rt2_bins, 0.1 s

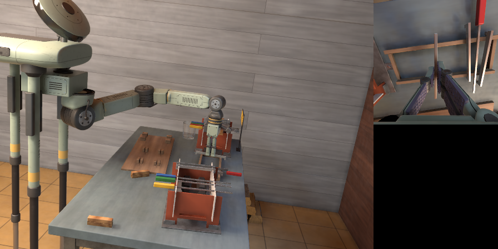R 809 228 70, 0 0 -100, -14 -99 0, 5. Base. Camera 815 -1494 659, -8 96 -26, 99 11 11

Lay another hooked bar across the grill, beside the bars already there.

0 126 114 139 128 128 130 255 128 128 128
